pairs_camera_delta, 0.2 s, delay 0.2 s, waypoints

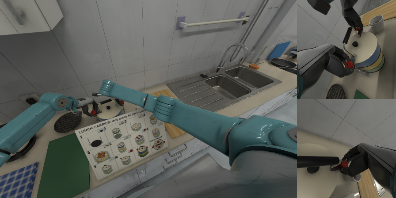R -176 17 689, 0 71 71, 20 -69 69, 20, tips 14 29 124, 24 63 125, 7 65 125. L -332 80 627, 0 71 71, -25 68 -69, 20, tips 16 -30 124, 24 -66 125, 6 -64 125. Base. Head -26 45. Camera 684, 0 -71 -70

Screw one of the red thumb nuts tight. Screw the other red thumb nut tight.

R: rotation rx=-0.1 ry=-26.1 rz=-26.0 grip=+5 thumb thumb_x=+0 thumb_y=-3 thumb_z=+0 index index_x=+0 index_y=+3 index_z=+0 middle middle_x=+0 middle_y=+3 middle_z=+0 | L: rotation rx=-0.2 ry=-20.3 rz=-20.0 grip=+4 thumb thumb_x=+0 thumb_y=+2 thumb_z=+0 index index_x=+0 index_y=-2 index_z=+0 middle middle_x=+0 middle_y=-2 middle_z=+0 | base forward=+0 left=+0 turn_left=+0.0 | head pan=+0.9 tilt=+0.0
